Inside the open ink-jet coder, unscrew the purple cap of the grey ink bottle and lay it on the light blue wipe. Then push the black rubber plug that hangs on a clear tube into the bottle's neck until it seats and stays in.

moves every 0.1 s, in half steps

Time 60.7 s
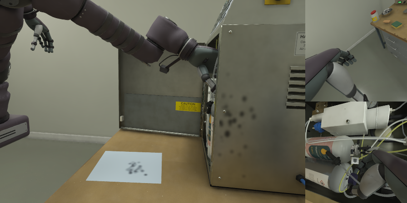C510 R551518396540569440583499556014t516520639i515563640m507535576r491532566l477532560e434461360 L365484523500600500485500401114t515524637i521391641m504391641r487390636l472389618e276420460

R493496496500456500500t501520496i502480493m500500496r500501496l500501497
R493496496500454500500m500500496l500501497
R493496494500452500500m500500496r500501497l500501497e463502468
R495496495500452500500t501521495i503479492m500500496r500501497l500501497e465492477
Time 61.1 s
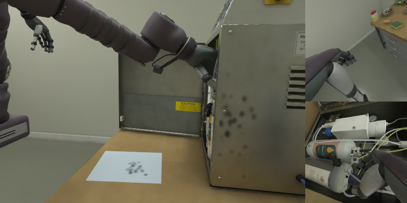C510 R551518395555569454564500577014t516520640i515563641m507535570r491534562l477533556e427462353 L365484523500600500485500401114t515524637i521391641m504391641r487390636l472389618e276420460

R495496495500454500500
R495496495500460500500m500501497r500501497l500501497
R495498495500470502500
R497498497500476500500
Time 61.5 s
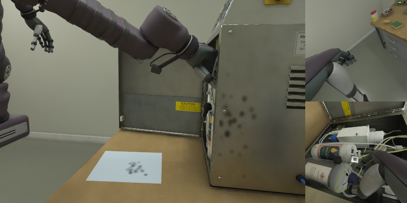C510 R551518395564570468545500589014t516520640i515563641m507536567r491535558l477535553e422457353 L365484523500600500485500401114t515524637i521391641m504391641r487390636l472389618e276420460

R497498495500480500500m500501499r500502499l500501499e495454536
R497498495498482500500
R497496495498486500500t500516496i501484494m500500501r500500501l500500501e499484514
R496496499498490500500t499505499i500495498m500499507r500498506l500498505
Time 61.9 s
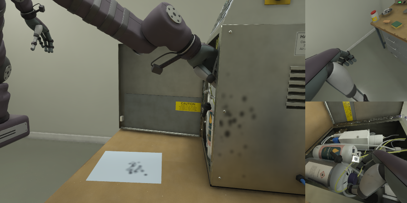C510 R551518395567570474536500593015t516520640i515563641m507537567r491536559l477535553e421450358 L365484523500600500485500401114t515524637i521391641m504391641r487390636l472389618e276420460

R496498499t499496500i500505500m500498511r500496511l501495508
R498498500499494498500t499494500i501507500m500500508l501497508
R498498500t498494500i500507500m500500507r500499506l500499507
R498498500500500500500t498494500i500505500l500500503
